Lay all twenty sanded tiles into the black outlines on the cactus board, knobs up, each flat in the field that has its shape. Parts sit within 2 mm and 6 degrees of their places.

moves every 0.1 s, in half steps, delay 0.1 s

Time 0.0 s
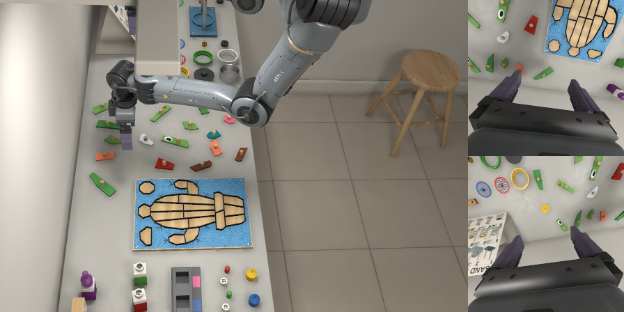C549 R443789640500600500507500400094e531740619 L449808535500600500507500400094e531737502

hold
B496502504
B486507515
B473512530
B461517544
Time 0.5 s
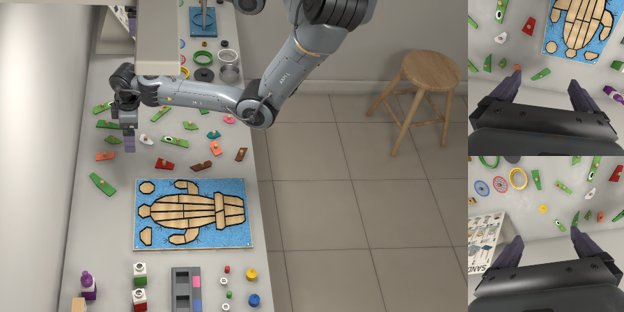C549 R445789632500600500512500401094e534740615 L455808528500600500512500401094e540737498

B452521553
B447523558
B447523559
B450521556
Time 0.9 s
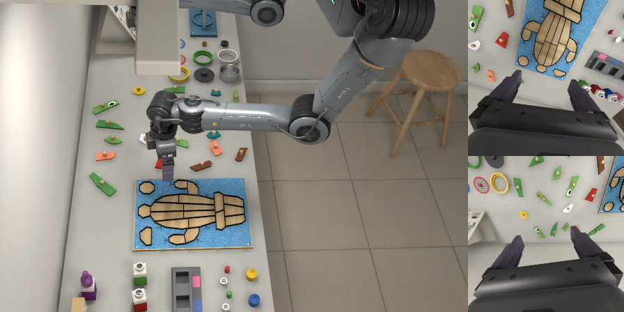C549 R457790603500600500529500404094e547740602 L485808503500600500529500404094e573737488

B457519549
B467515538
B479509523
B492503509
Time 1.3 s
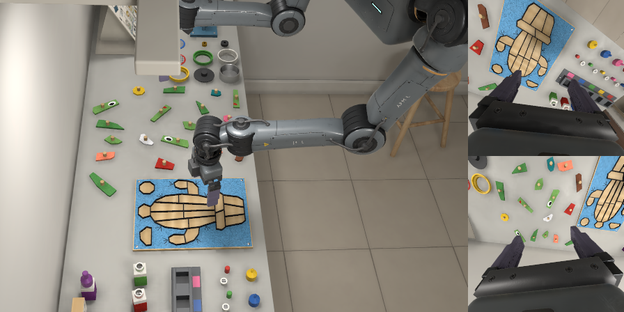C549 R468790585500600500540500408094e557740594 L508809488500600500540500408094e597737484

hold
hold
hold
hold
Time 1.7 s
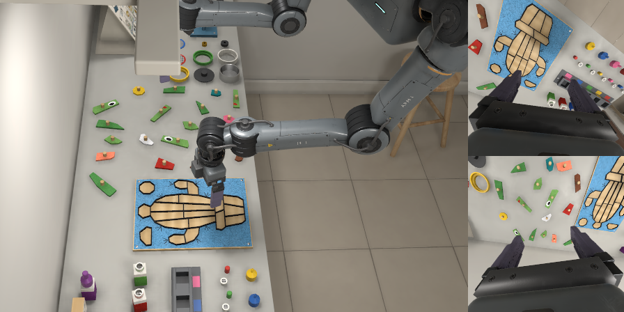C549 R467789585500600500540500408094e557740594 L507808489500600500540500408094e596737484

hold
R500500500500500500460 L500494496498500504500
R500504504500504500460 L502458479493502521500
R500508511500506500460 L508418462489506541500
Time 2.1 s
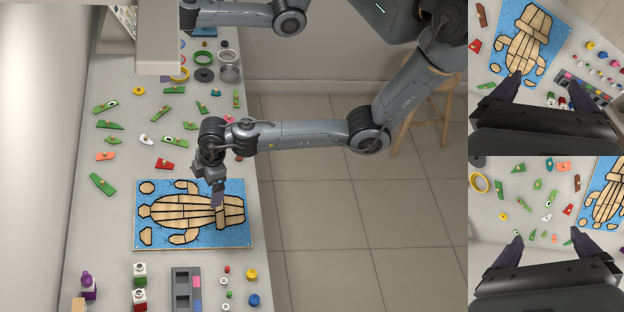C549 R467790586500600500539500408094e557740594 L507804487493600498539501408094e601738482

R501512518500510500500 L522396435487508551500
R499516523500516500500 L538384403484508556500
R498520530500520500460 L551380378484508558500
R498522534500520500460 L560378367484508556500
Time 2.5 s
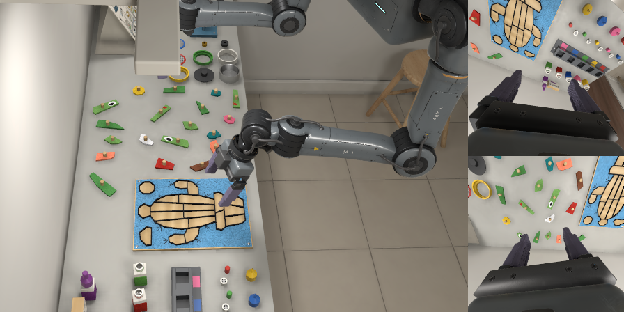C549 R467793590500600500529500404051e557740595 L515780467454588489532505406094e630741470

R498522536500520500470 L561380369483508554500e630480517
R497520538502522501500 L560386378483506554500e612472503
R498522534502522501500 L555390393484506552500e600466486
R498522534500522500500 L550394419486506548500e588464488
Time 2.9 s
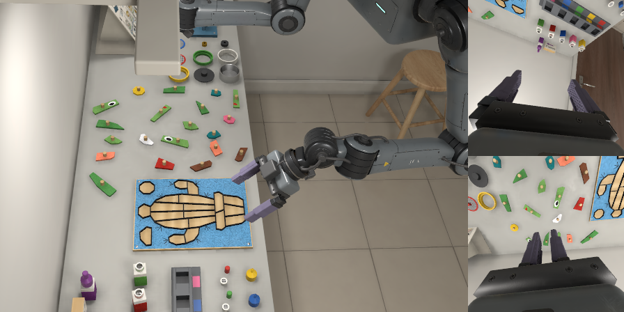C549 R467797597500600500515500401021e557740596 L526758444426565484526506404094e650737473

R498522534500522500500 L541398441486506546500e574466499
R496520535499522502500 L532404462485506544500
R498522536500522500500 L526410476487506540500
R498522534500522500500 L519418486490504537500
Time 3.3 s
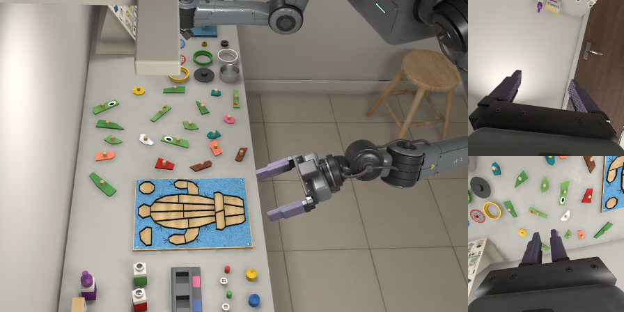C549 R466803606500600500496500400021e555739597 L535734433407532483519503402094e669729472

R496522533502520501500 L515426496491504535500
R497520532502520501500 L513434501491504531500
R498516525500516500500 L508444501492502525500
R499510517500512500500 L504458500494502519500
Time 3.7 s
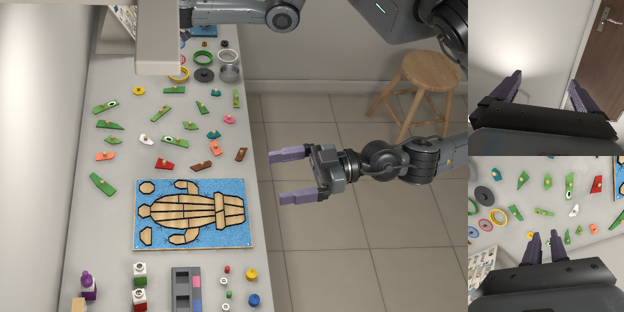C549 R466807613500600500481500402021e554739598 L538719433402509484516500401094e672727477

R499506513 L504474502497502512500
R499502506500502500500 L502488501499500506500
R500500500
hold
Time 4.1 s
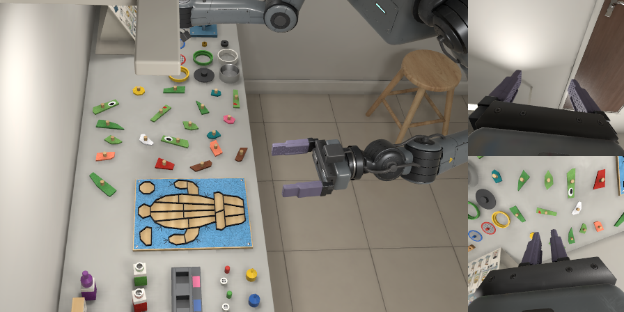C549 R465808614500600500478500402021e553739598 L538716433401503485515500401094e672727479

hold
R500502500 L500504500
R500510500e502510501 L500512500e500510500
R500520500e502522501 L500522500e500522500
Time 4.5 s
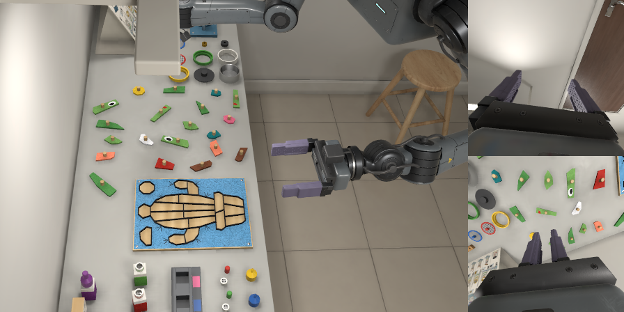C549 R465809614500600500479500402021e553740598 L538717433401503485515500401094e672728479

R502532501e502534501 L500532500e499534497
R500540500e500540500 L500540500e500540500
R500550500e498542499 L500548500e499542502
R500550500e496540498 L500550500e498542504
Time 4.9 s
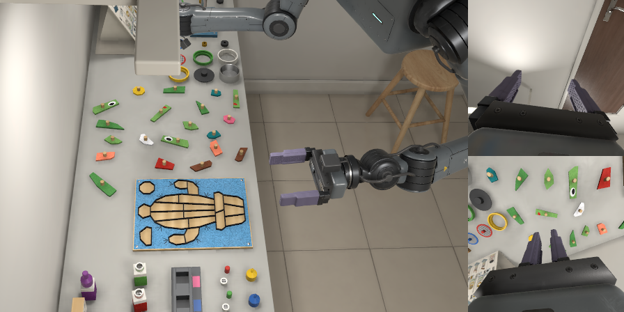C549 R466818614500600500478500402021e553748598 L538726433401503485515500401094e672736479

R500544500e498540499 L500544500e499540502
R500540500e500540500 L500540500e500540500
R500540500e500540500 L500540500e500540500
R500538500e500540500 L500540500e501540498
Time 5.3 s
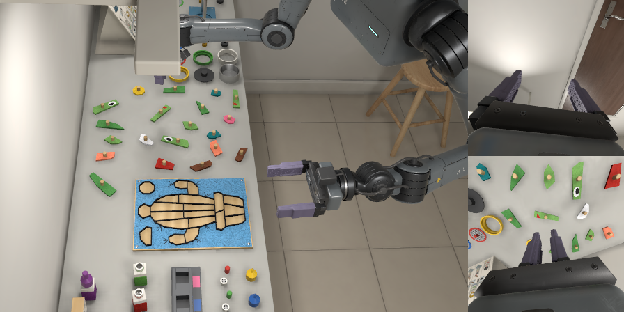C549 R466828614500600500478500402021e553757598 L538735433401503485515500401094e672745479

R500540500e500540500 L500540500e501540498
R500542500e500540500 L500540500e500540500
R500540500e500540500 L500538500e500540500
R500538500e500540500 L500540500e500540500
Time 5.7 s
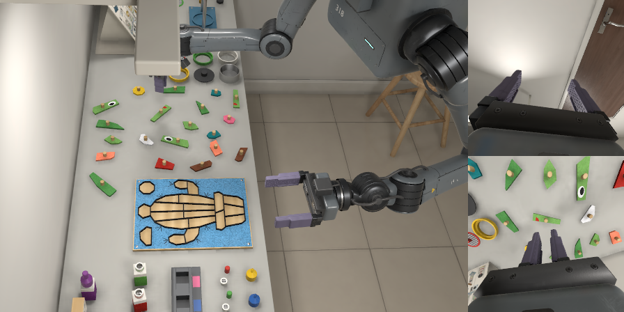C549 R466837614500600500478500402021e553765598 L538744433401503485515500401094e672754479

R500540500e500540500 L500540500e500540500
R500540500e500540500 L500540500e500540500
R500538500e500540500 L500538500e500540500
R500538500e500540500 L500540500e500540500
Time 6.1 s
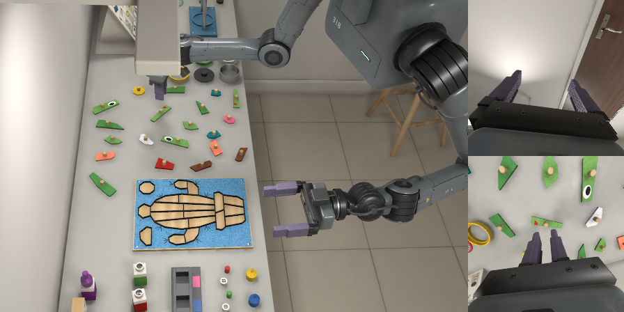C549 R466845614500600500478500402021e553774598 L538753433401503485515500401094e672763479

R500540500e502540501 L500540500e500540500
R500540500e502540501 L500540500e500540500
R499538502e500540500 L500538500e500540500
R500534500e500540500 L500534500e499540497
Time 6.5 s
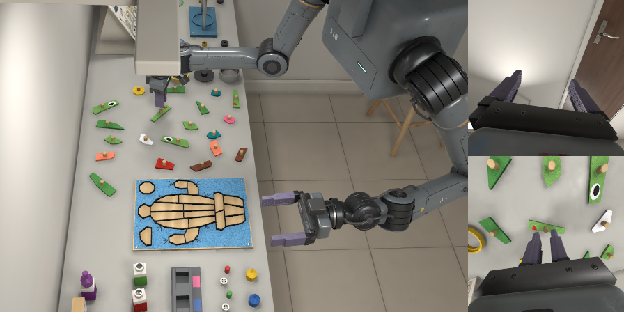C549 R466854614500600500478500402021e553783598 L538762433401503485515500401094e672772479

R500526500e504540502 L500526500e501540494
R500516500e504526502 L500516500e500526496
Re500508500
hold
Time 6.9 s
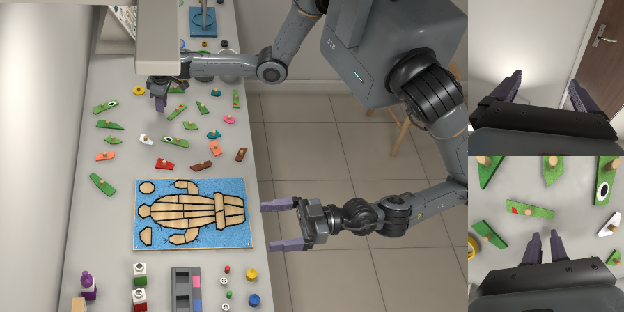C549 R466858614500600500478500402021e553789598 L538765433401503485515500401094e672777479

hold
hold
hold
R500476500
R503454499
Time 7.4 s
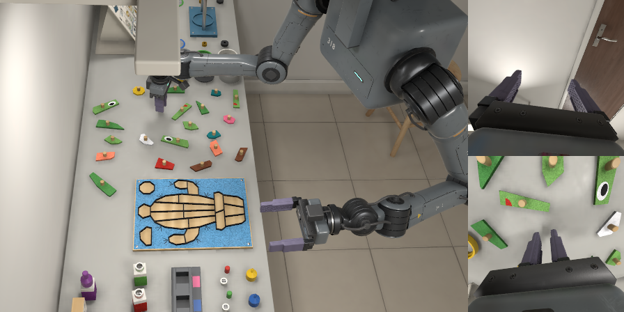C549 R465858614500600500478500402021e553789598 L538766433401503485515500401094e672777479

R514464504500504500500 L500500500
R532490507500508500500
R558510512500516500500
R576520516500522500500
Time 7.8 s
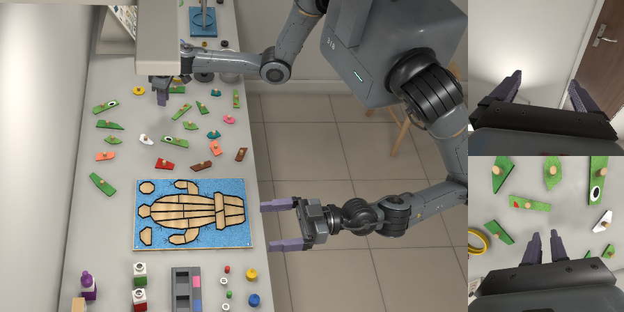C549 R470851615500600500474500403021e561790598 L538766433401503485515500401094e672777479

R570532515500520500500
R548536510500514500500
R522522505
R506508502
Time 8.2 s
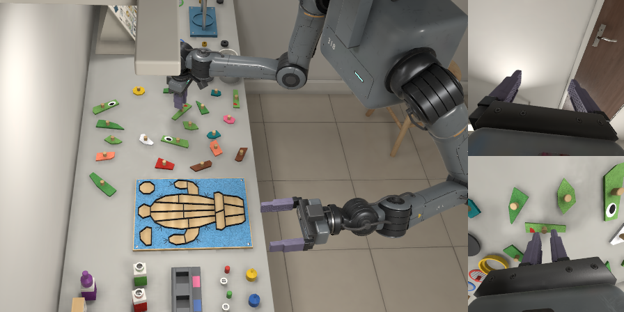C549 R483858618500600500462500408021e570791596 L538766433401503485515500401094e672777479

hold
hold
R500512500
R499522502
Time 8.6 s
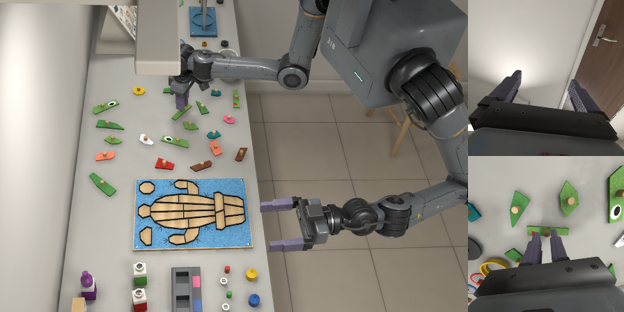C549 R483858618500600500462500408021e570791596 L538766433401503485515500401094e672777479

R500524500
R498520499
R498512499
R500504500
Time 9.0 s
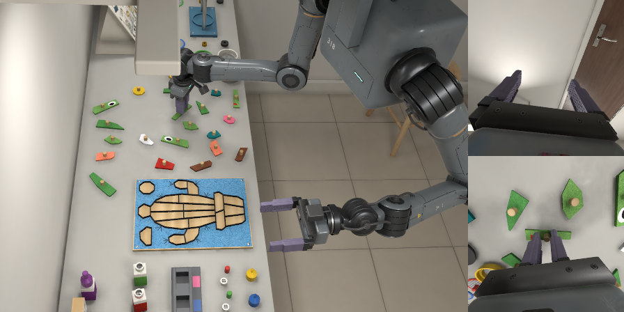C549 R483863618500600500462500408021e569791595 L538766433401503485515500401094e672777479

hold
R502500501501500498479
R500500500
R500500500500500500500
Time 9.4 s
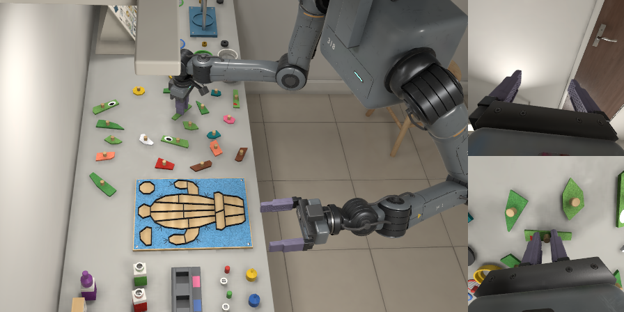C549 R483863618500600500462500407021e569791596 L538766433401503485515500401094e672777479

hold
R500500500
hold
hold
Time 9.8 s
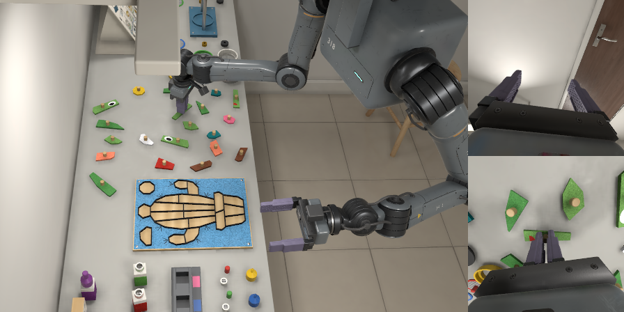C549 R483863618500600500462500407010e569791595 L538766433401503485515500401094e672777479

hold
R500476500
R501452498
R502448486500492500500
R505456469500480500500
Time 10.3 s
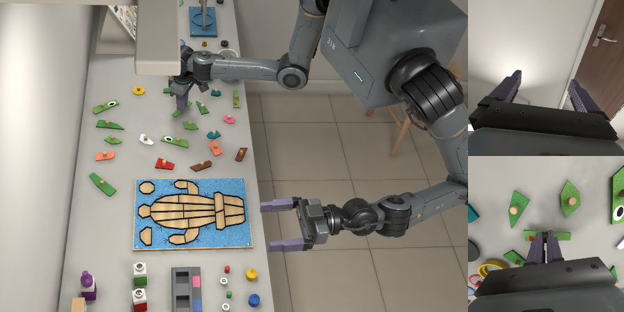C549 R483856618500600500463500407010e571791597 L538766433401503485515500401094e672777479

R510468441500464500500
R513478419500452500500
R518490397498440499500
R521496387498430499500
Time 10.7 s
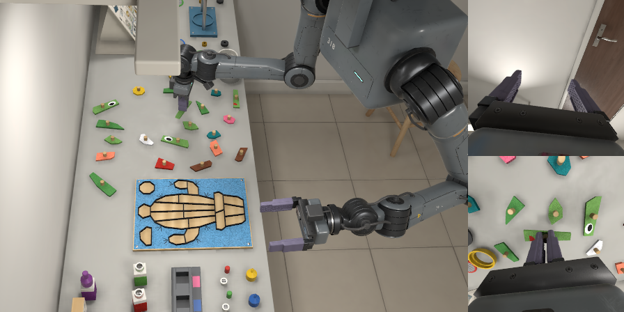C549 R486850603500600501492501400010e577792597 L538766433401503485515500401094e672777479

R521500381500426500500
R521500381500428500500
R521500381498428499500
R519500380498426499500
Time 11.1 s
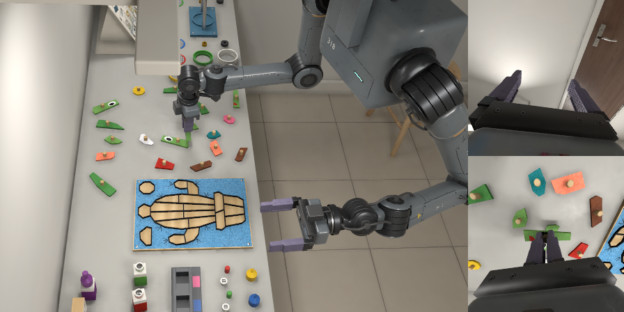C549 R491850577500600501546501411010e579791598 L538766433401503485515500401094e672777479

R519500380498426499500
R519500380498428499500
R520500378498428499500
R522500379500428500500
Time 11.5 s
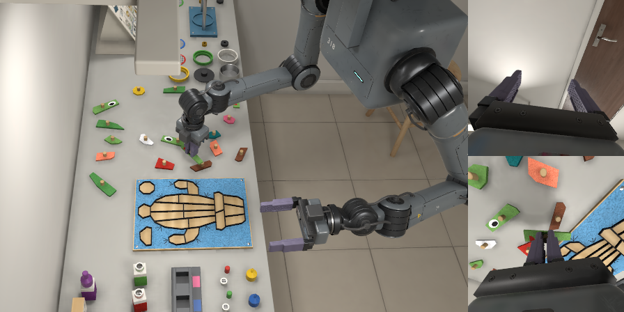C549 R495850554500600500582500443010e575792596 L538766433401503485515500401094e672777479

R521500381500428500500
R520500384498430499500
R517502396498438499500
R516508413498448499500
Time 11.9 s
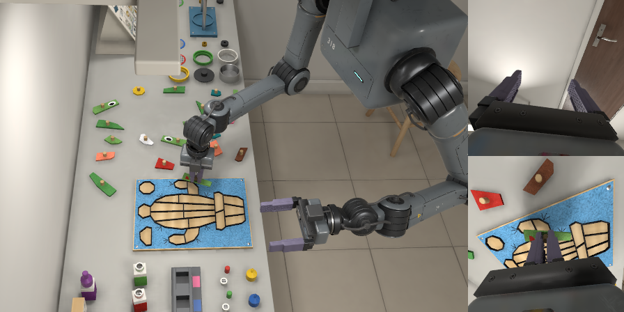C549 R500850525500600500600500501010e564790585 L538766433401503485515500401094e672777479

R510512441498464499500
R505518467500480500500
R503530488500492500500
R501536498
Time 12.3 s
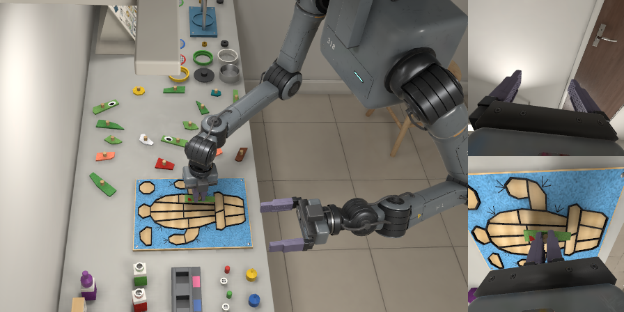C549 R502854513500600500597500524010e559789581 L538766433401503485515500401094e672777479

R499526502
hold
hold
hold
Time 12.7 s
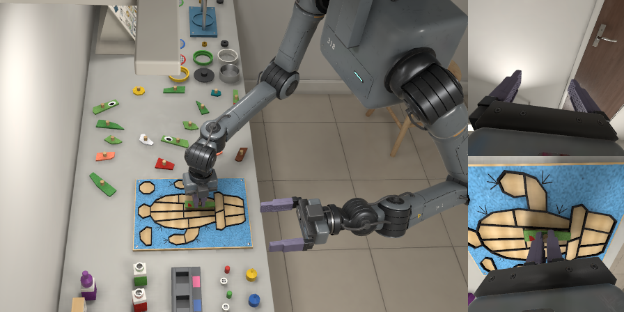C549 R502858514500600500597500525010e558789582 L538766433401503485515500401094e672777479

R498504499
R497508497
R499508497
R501508498
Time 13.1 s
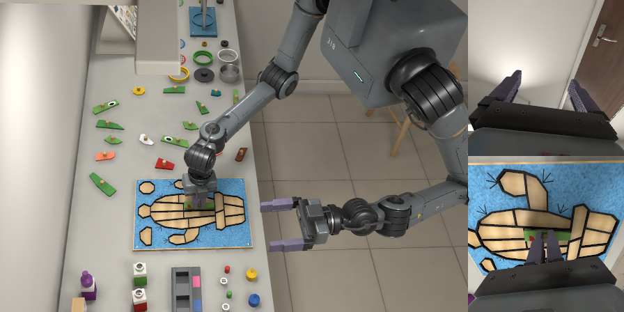C549 R501859513500600500597500524010e557788581 L538766433401503485515500401094e672777479

R500510500
R500508500
R500506500
hold
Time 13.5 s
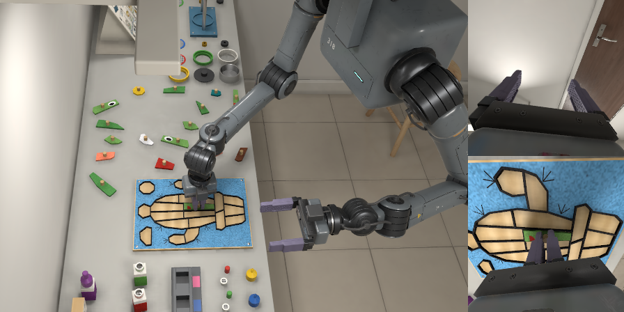C549 R501861513500600500597500524010e557788581 L538766433401503485515500401094e672777479

R500500500
hold
R500500500500500500510
hold
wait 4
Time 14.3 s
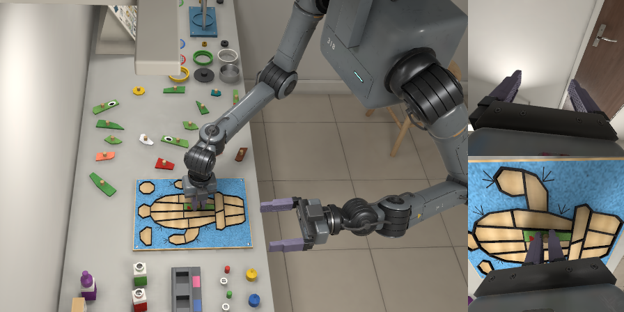C549 R501861513500600500597500524020e557788581 L538766433401503485515500401094e672777479

R500496500
R500474500
R501454503
R501458513500502500500
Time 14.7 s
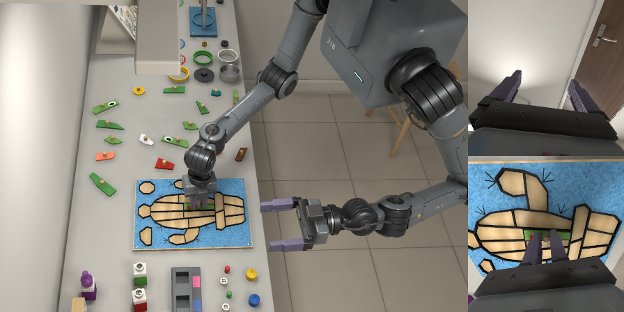C549 R501857513500600500597500524020e559789581 L538766433401503485515500401094e672777479

R502474531500506500500
R503484558500512500500
R504488582500516500500
R504494602500520500500
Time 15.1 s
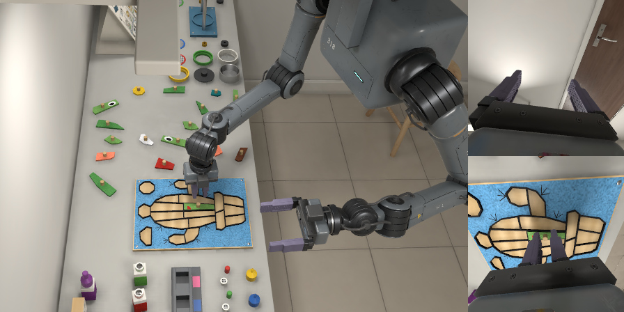C549 R502851522500600500598500518020e566791587 L538766433401503485515500401094e672777479

R504500613500522500500
R504510611500522500500
R505520600502520501500
R502532575502516501500
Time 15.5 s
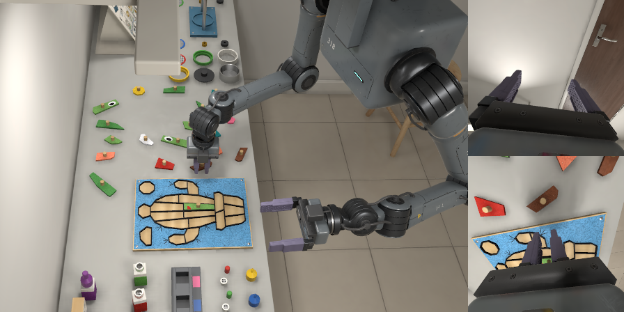C549 R503852546500600499600500502020e578792597 L538766433401503485515500401094e672777479

R500536550500512500500
R500524524
hold
R500500500
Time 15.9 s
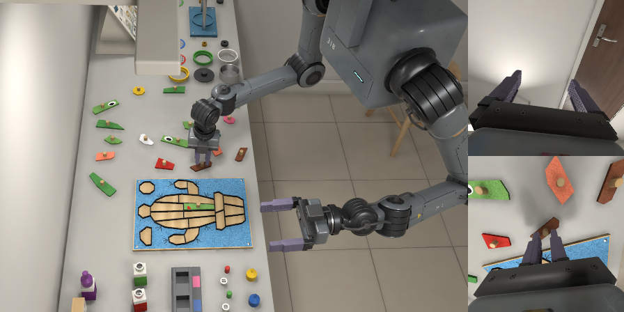C549 R503858556500600500600500495020e580791600 L538766433401503485515500401094e672777479

hold
hold
hold
R500512500
R499524502
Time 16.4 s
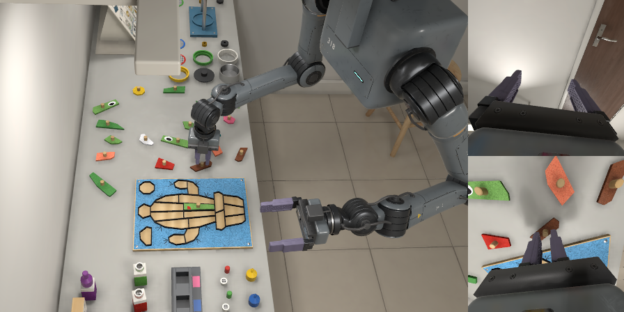C549 R503859556500600500600500495020e580791600 L538766433401503485515500401094e672777479

R499526502
R500520500
R501510498
hold
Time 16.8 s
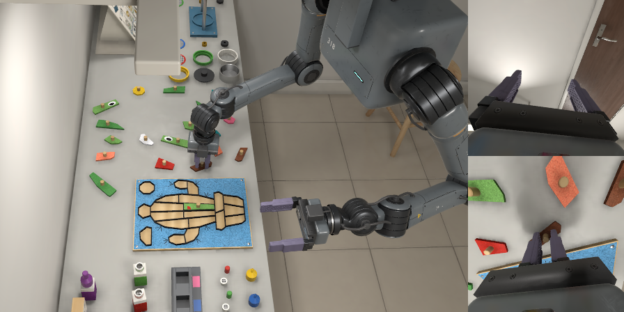C549 R503863556500600500600500495020e578791602 L538766433401503485515500401094e672777479

R500500500
R500500500501500498479
hold
R500500500500500500500
hold
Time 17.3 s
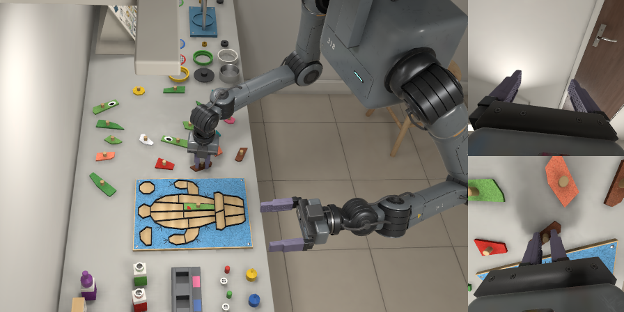C549 R503863556500600500600500495020e578791601 L538766433401503485515500401094e672777479

hold
hold
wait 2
R500476500
R501452498500498500500
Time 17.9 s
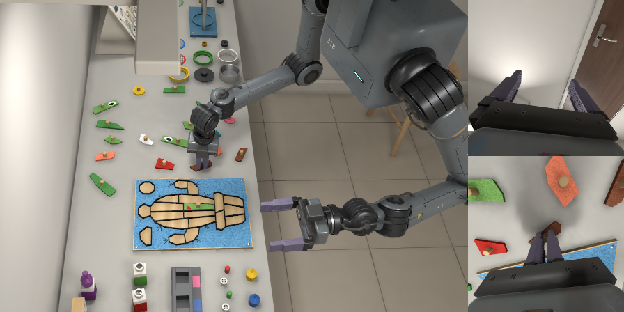C549 R503863556500600500600500495010e579791601 L538766433401503485515500401094e672777479

R502448490500492500500
R505456483500484500500
R512466468500470500500
R518476453500458500500
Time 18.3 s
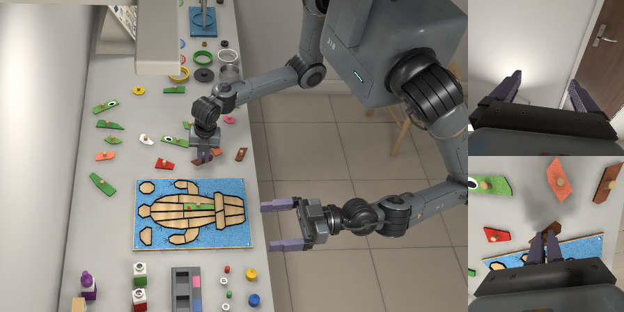C549 R504852553500600500600500504010e581791597 L538766433401503485515500401094e672777479

R521488442500448500500
R524496434500442500500
R525500432500438500500
R527502433500438500500
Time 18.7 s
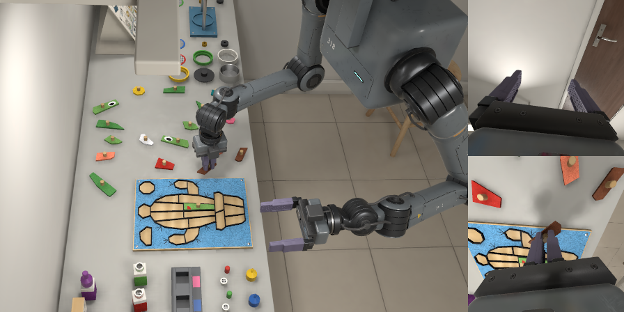C549 R509850540500600500590500544010e577792594 L538766433401503485515500401094e672777479

R527500433498438499500
R526500435498440499500
R522502440500446500500
R517506451500456500500
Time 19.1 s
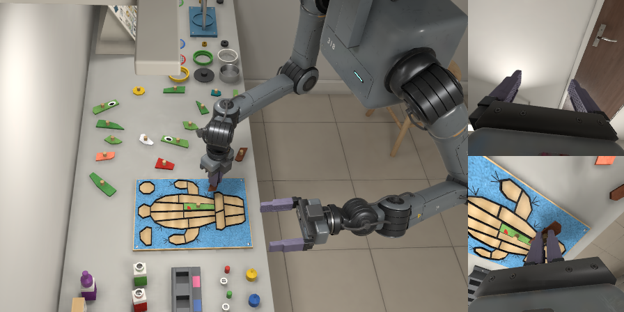C549 R515850526500600500561500580010e572791589 L538766433401503485515500401094e672777479

R512512466501470498500
R508516482501482498500
R504528491498492499500
R501538498
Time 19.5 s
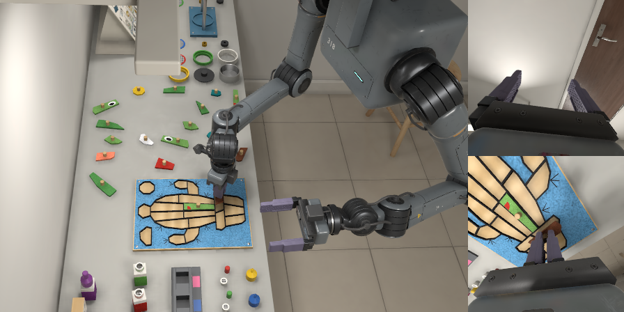C549 R517853519500600500543499590010e567791588 L538766433401503485515500401094e672777479

R499528502
hold
R500500500
hold
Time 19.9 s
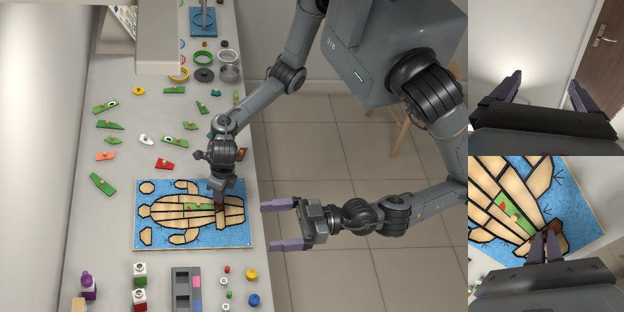C549 R517858519500600500543500590010e565791590 L538766433401503485515500401094e672777479

hold
hold
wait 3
R499504502
R501510503
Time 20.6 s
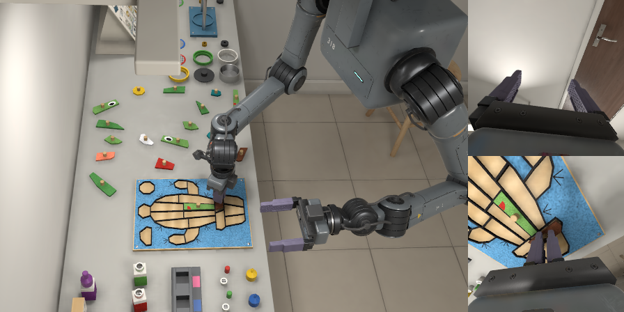C549 R517858519500600500543500590010e565791590 L538766433401503485515500401094e672777479

R502510501
R503508499
R501508498
R500510500
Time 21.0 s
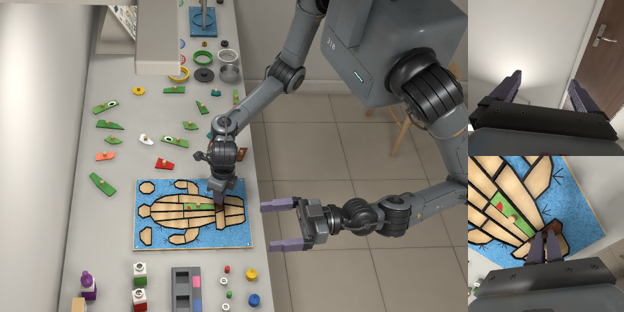C549 R517860519500600500543500590010e564791591 L538766433401503485515500401094e672777479

hold
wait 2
R500500500500500500510
hold
hold
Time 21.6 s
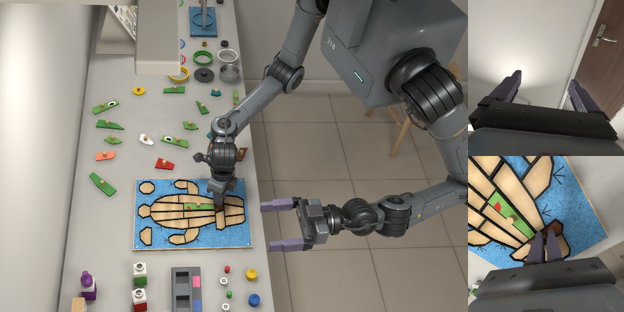C549 R517861519500600500543500590010e563791591 L538766433401503485515500401094e672777479

hold
hold
hold
R500486500
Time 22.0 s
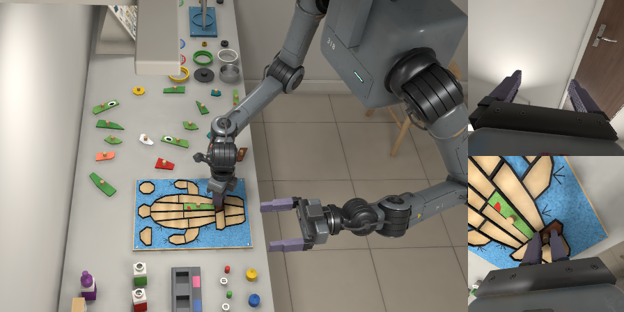C549 R517861519500600500543500590020e563791591 L538766433401503485515500401094e672777479

R500462500
R504454506500504500500
R506466520500508500500
R515480541502516501500
